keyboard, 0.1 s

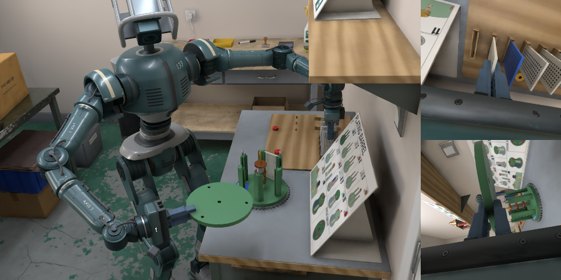R -113 720 858, 92 2 38, -2 100 0, 12. L 383 782 1319, 0 100 0, 20 0 98, 3. Base. Camera 905, -4 50 86, 100 8 0

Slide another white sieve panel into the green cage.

R> x11 L> a12 r13 s3 q1 x3
